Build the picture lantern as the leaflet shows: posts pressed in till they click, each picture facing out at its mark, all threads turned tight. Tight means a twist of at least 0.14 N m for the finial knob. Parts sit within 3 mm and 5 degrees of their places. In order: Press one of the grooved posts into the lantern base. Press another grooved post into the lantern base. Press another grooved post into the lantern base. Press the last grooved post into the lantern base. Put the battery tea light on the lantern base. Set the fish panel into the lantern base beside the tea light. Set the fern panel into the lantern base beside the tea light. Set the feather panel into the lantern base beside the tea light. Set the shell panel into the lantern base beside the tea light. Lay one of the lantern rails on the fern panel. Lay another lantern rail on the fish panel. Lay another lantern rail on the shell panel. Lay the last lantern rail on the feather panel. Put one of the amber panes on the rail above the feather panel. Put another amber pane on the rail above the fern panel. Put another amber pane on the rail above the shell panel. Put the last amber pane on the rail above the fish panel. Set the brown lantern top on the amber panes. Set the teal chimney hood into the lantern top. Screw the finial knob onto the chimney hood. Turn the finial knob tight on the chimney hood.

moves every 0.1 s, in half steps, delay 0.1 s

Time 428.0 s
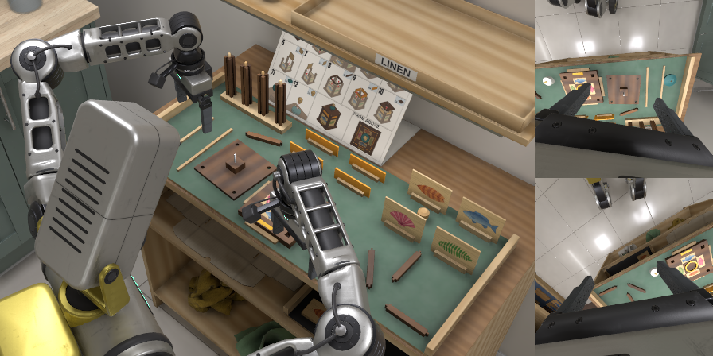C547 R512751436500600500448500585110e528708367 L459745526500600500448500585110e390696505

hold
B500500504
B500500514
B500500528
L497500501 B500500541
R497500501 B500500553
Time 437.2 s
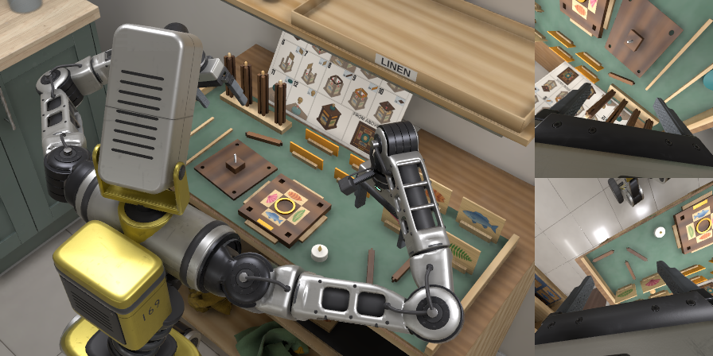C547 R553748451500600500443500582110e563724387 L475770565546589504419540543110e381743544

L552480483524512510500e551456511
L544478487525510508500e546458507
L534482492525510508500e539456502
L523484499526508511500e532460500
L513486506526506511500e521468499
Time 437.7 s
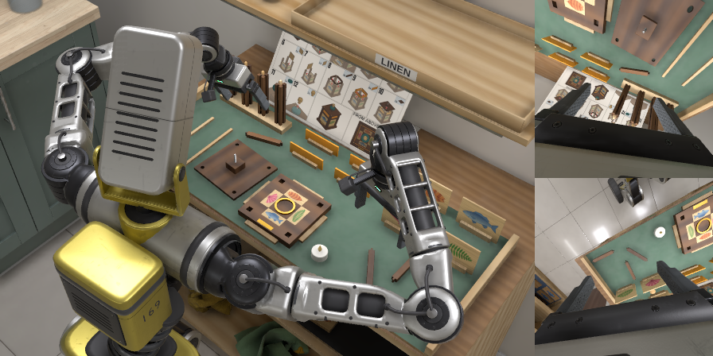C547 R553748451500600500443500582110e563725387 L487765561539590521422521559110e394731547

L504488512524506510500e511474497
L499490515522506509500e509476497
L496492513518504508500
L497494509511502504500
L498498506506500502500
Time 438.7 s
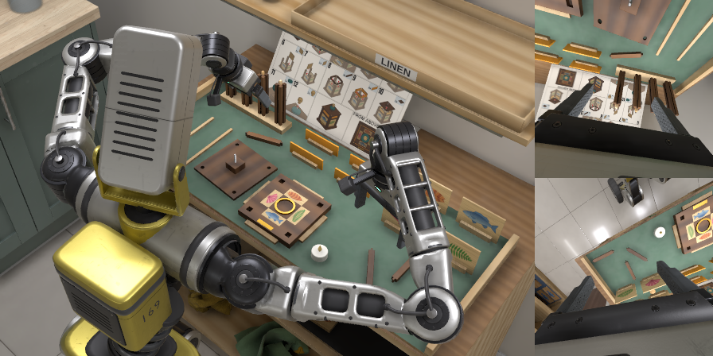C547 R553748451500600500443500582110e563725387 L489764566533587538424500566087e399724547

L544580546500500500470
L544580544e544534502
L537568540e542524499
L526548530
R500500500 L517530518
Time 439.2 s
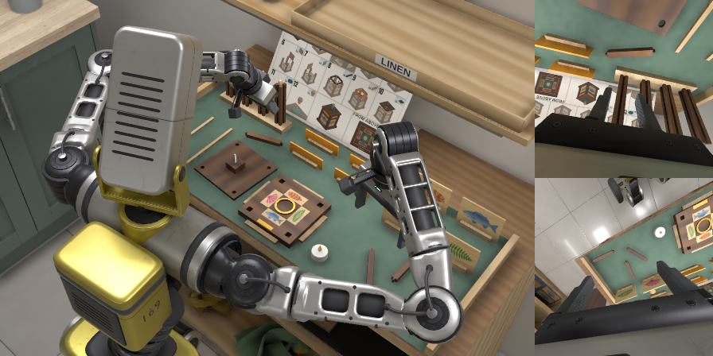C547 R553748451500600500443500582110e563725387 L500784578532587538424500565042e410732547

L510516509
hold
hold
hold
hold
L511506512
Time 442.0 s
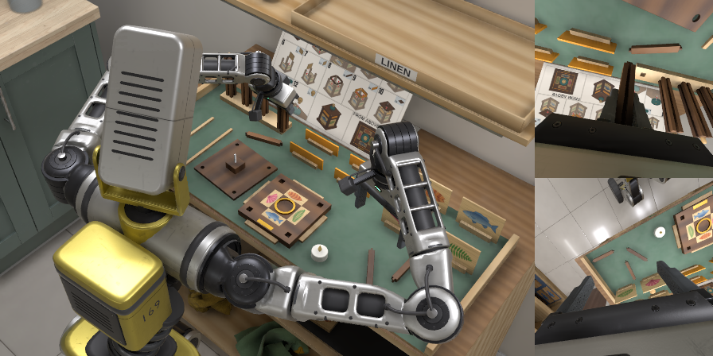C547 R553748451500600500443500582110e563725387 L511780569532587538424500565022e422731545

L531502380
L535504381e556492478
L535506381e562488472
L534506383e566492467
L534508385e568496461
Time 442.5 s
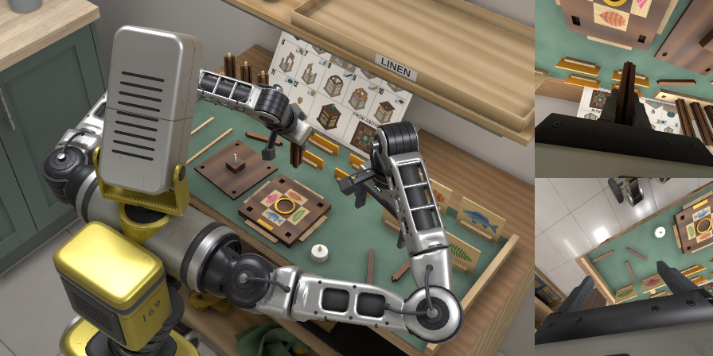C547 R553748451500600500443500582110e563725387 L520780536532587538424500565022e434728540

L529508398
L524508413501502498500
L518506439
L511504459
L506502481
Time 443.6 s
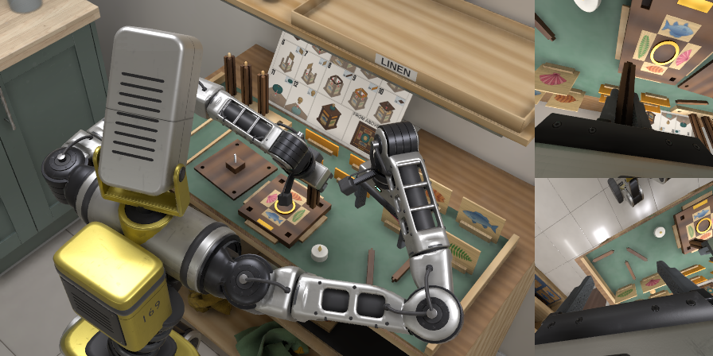C547 R553748451500600500443500582110e563725387 L528782509533587538424500565022e451729529

L525508527
L520512523
L512516514
L504520506
L501518503
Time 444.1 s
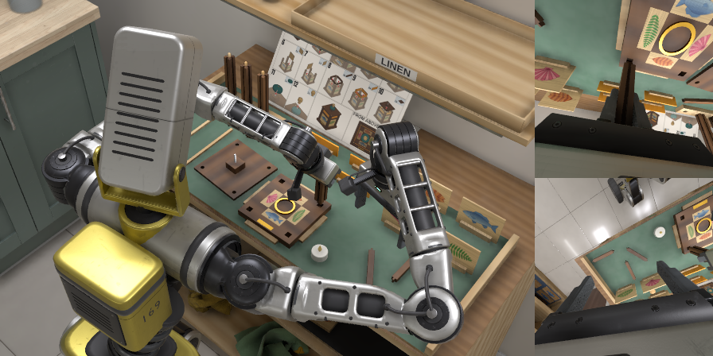C547 R553748451500600500443500582110e563725387 L533785514533587538424500565022e452731529

L500514500500498500500
L500512500
L500512500
L500508500
hold
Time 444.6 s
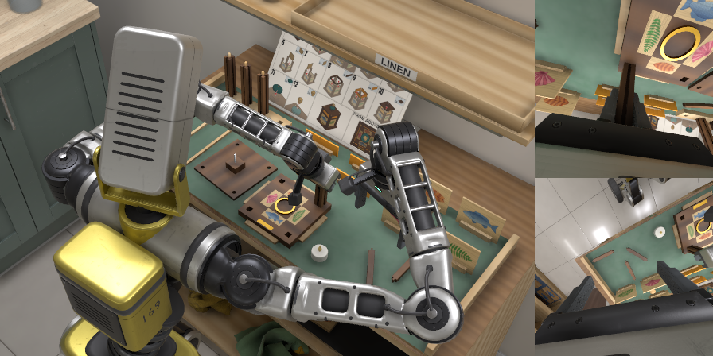C547 R553748451500600500443500582110e563725387 L533789515532587538424500565022e452733529

hold
hold
L500516500e500500500
L500532500
L500542500
L500552500
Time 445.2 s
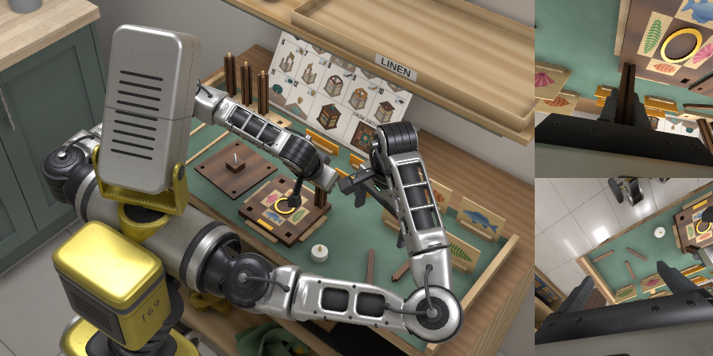C547 R552748451500600500442500582110e563724387 L533790515533586539424500565022e452733529

L500546500
hold
hold
L498524499
L500508500497500503520
L500504500
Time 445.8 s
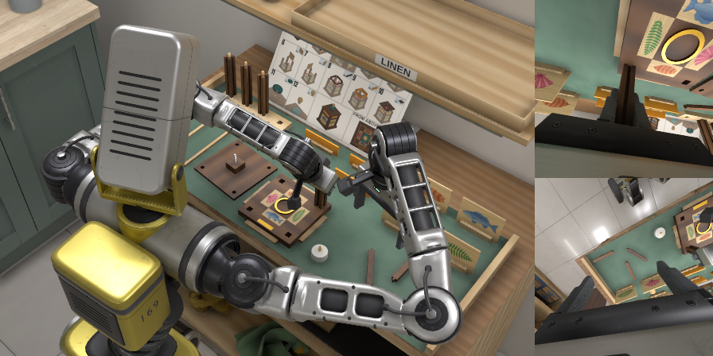C547 R552748451500600500443500582110e563724387 L533791515534586539424500565022e452734529

L500502500
hold
L499500497
L488492486
L475482473
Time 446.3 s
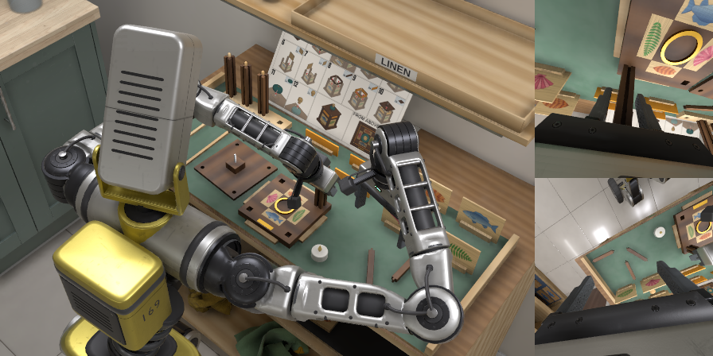C547 R553748451500600500443500582110e563724387 L533791514533586538424500565042e452734529

L469476467e495478503
L468478470
L461484485
L452490505500502500500
L446496529
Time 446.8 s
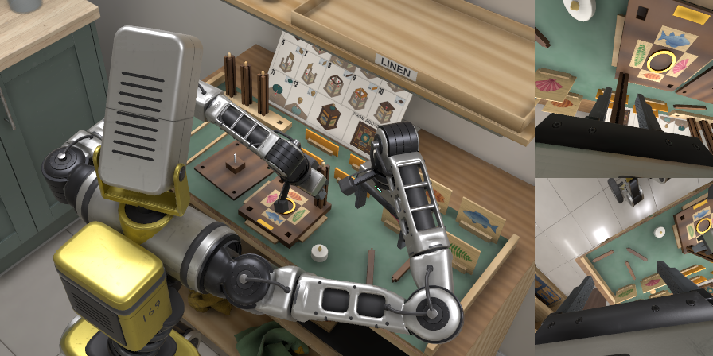C547 R553748451500600500443500582110e563725387 L524786508533586538424500565042e450730531

L448500548497502501500
L455502574
L457502598e419498541
L459502611e415494535
L460502615
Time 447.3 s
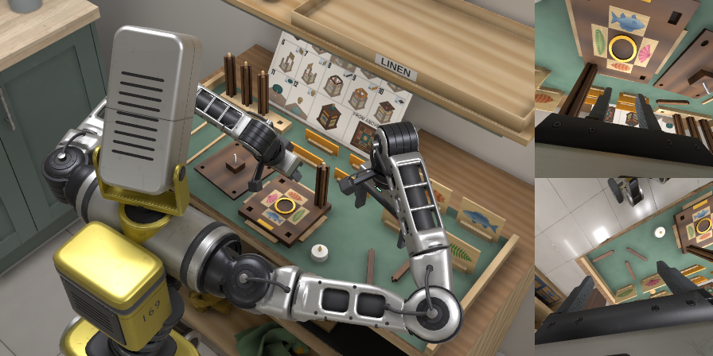C547 R553748451500600500443500582110e563724387 L511786524533587537425501566042e432730541

L461504618502498501500
L463502618
L463502618
L464502617e445502507
L464502617
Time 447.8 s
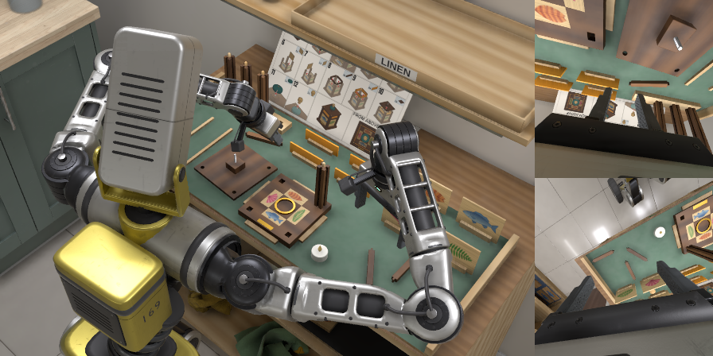C547 R553748451500600500443500582110e563725387 L500786556533587537425500566042e412732547

L464502615
L467504601
L474500584
L482500561
L487502538500498500500
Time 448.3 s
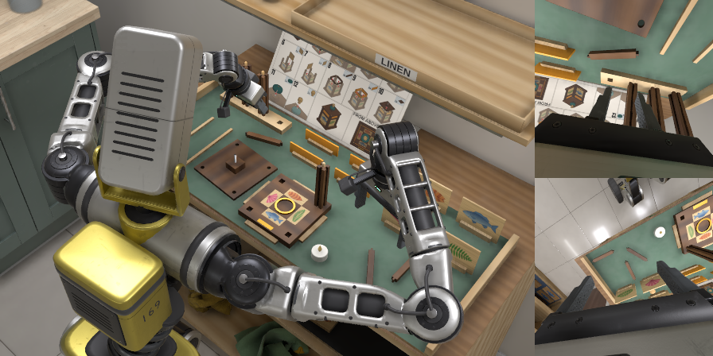C547 R553748451500600500443500582110e563725387 L491787584533587537425500566042e403734548

L494500519
hold
hold
hold
hold
L513506513
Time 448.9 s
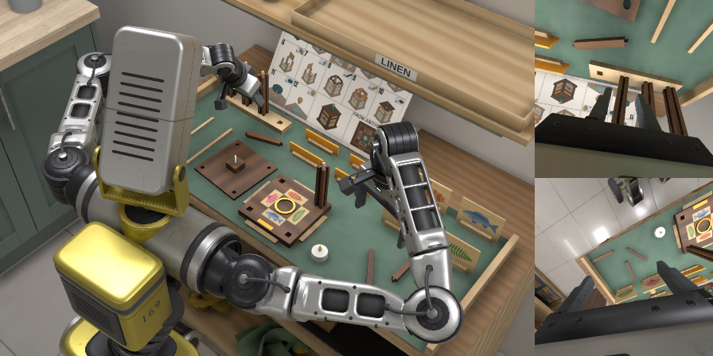C547 R553748451500600500443500582110e563725387 L490787589532587538424500565042e403734548

L523514526
L531516533e541506497
L530512535e542506495
L526508530e537508495
L518508521503500499488e526508498
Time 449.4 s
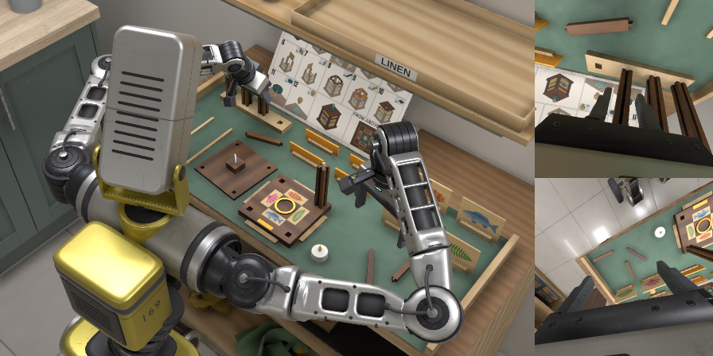C547 R553748451500600500443500582110e563725387 L496789596532587537424500565042e412736547

L510504509e513502500
L501502503500500500500
hold
L500500500500500500470
hold
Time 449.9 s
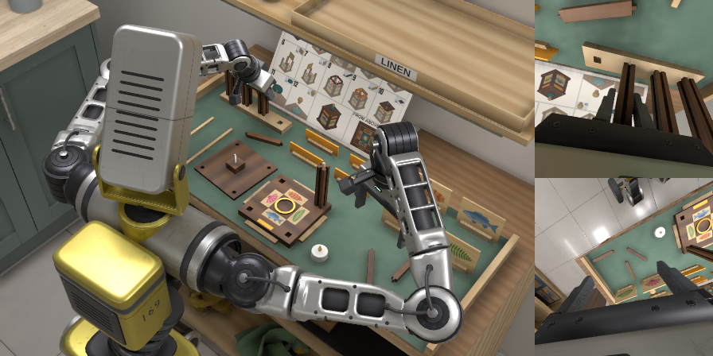C547 R553748451500600500443500582110e563724387 L498790599533587538424500565030e415737547

hold
hold
L500498500
L502484501
L501468498
L501464484
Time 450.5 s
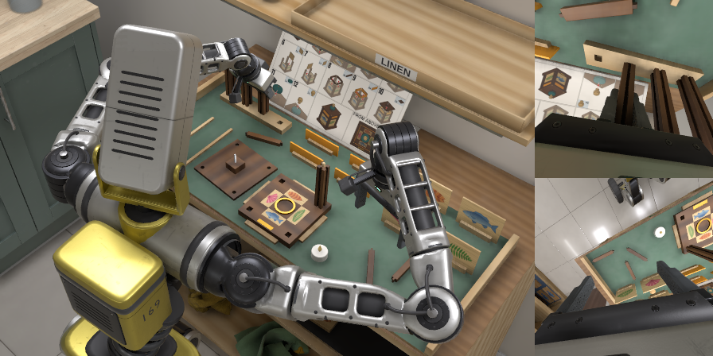C547 R553748451500600500443500582110e563724387 L498788599533587538424500565022e415736547

L503472465
L507480433
L509486402e479480501
L511492384e487480500
L511498377e496484499
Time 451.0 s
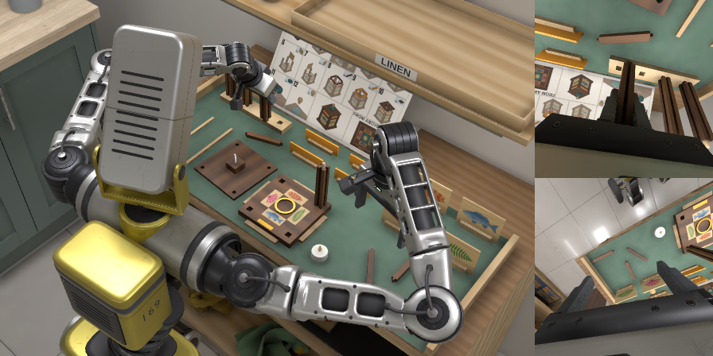C547 R553748451500600500443500582110e563724387 L500782581533586538424500565022e411732547

L512500373e511488497
L512498373e520488496
L512500373e532488494
L511502377e543490491
L510502392e545492490
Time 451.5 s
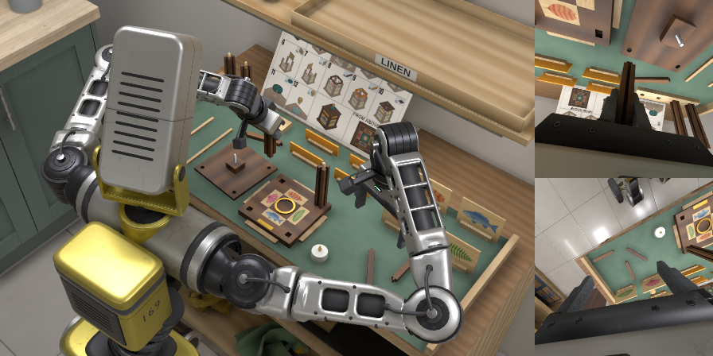C547 R553748451500600500443500582110e563725387 L503782547533586538424500565022e415728546

L509502408e544496489
L507504435e535494488
L506504458e523498493
L502502480
hold
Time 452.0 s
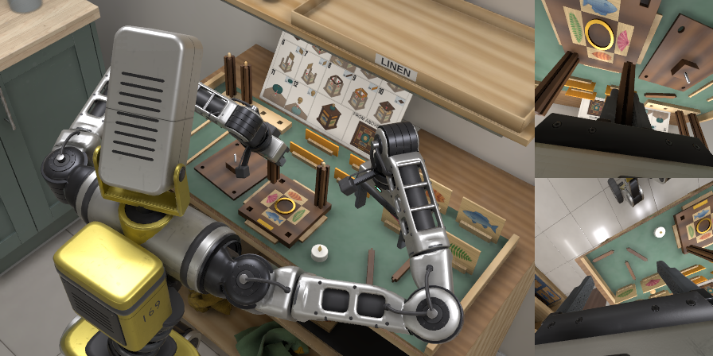C547 R553748451500600500443500582110e563725387 L505782528533586538424500565022e425726544

hold
L500500500
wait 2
L512500514
L523502526
L525506527
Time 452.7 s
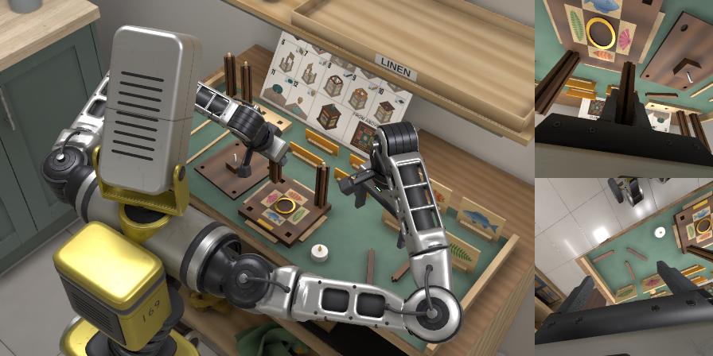C547 R553748451500600500443500582110e563725387 L507783530533587538424500565022e425727544

L518512521
L510516514
L504518506
L502516501
L500514500
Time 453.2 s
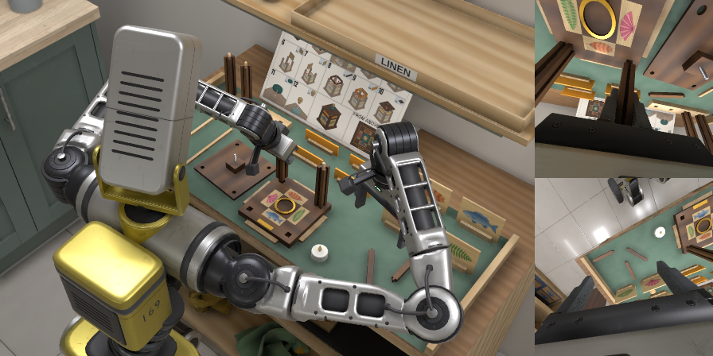C547 R553748451500600500443500582110e563725387 L510786534533587538424500565022e427729543

L500514500
L500512500
hold
L500502500
hold
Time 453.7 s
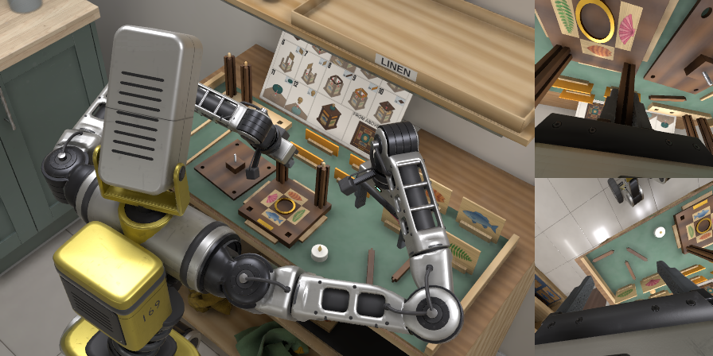C547 R553748451500600500443500582110e563725387 L510789534533587538424500565022e427731543

hold
L500516500
L500532500
L500542500e504514499
L500552500
L498548499
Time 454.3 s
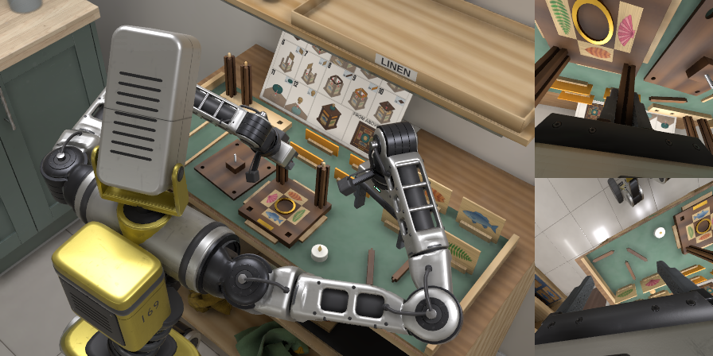C547 R552748451500600500443500582110e563724387 L510791534534586539424500565022e428732543

hold
hold
L498526499
L499508497497500503520
L499504497
hold
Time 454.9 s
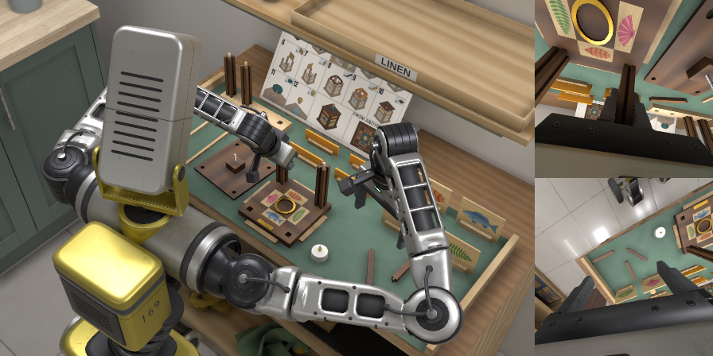C547 R553749451500600500443500582110e563725387 L510791534533586539424500565036e428732543

hold
L499500497
L486492485
L473482472
L469476467
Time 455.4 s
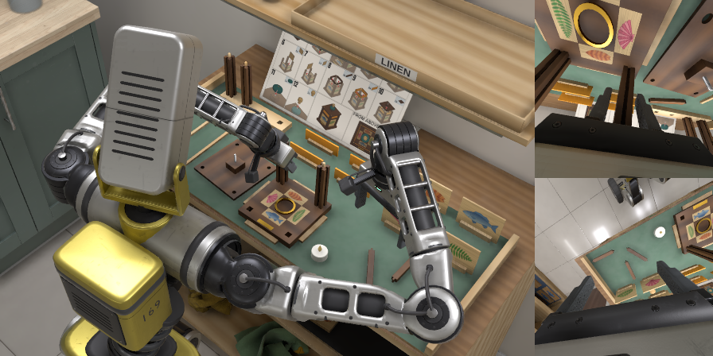C547 R553748451500600500443500582110e563725387 L509791533533586538424500565042e427732544

L468478470
L460484487499502502500e470484507
L449490507e452486512
L448496529497502501500e437492513
L452500550
